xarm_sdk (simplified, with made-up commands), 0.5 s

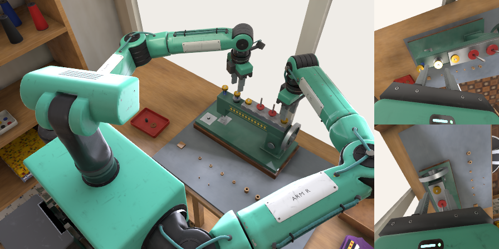R 684 -137 291, 0 0 -100, -99 15 0, 40. L 683 83 302, -1 1 -100, -43 -90 0, 40. Base. Camera -33 -382 1068, 44 47 -76, 68 -73 -6
right.set_servo_cartesian([683.7, -136.9, 291.2, -179.8, 0.3, -98.8])
right.set_gripper_position(306)
left.set_servo_cartesian([683.1, 83.1, 301.8, -179.9, 0.8, -25.8])
left.set_gripper_position(308)
base.move(0.0, 0.0, 0.0)

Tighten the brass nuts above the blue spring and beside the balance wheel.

right.set_servo_cartesian([680.2, -171.2, 385.9, -179.8, 0.3, -98.7])
right.set_gripper_position(616)
left.set_servo_cartesian([704.4, 144.0, 389.8, -179.9, 0.8, -12.9])
left.set_gripper_position(618)
